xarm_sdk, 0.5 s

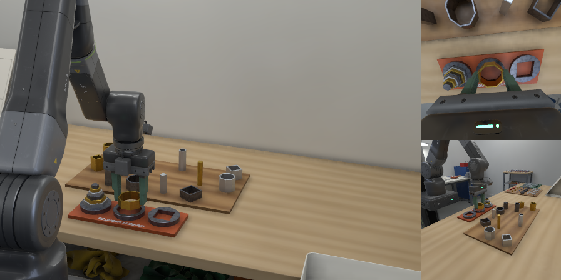R 494 2 851, 1 0 -100, -1 -100 0, 54. Base. Camera -599 -496 1476, 90 25 -37, 28 -96 3
arm.set_servo_cartesian([494.3, 1.7, 851.3, 180.0, -0.5, -0.4])
arm.set_gripper_position(419)
base.move(0.0, 0.0, 0.0)

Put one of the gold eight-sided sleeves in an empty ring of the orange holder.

arm.set_servo_cartesian([490.0, 3.2, 846.5, 180.1, -0.1, 0.1])
arm.set_gripper_position(343)
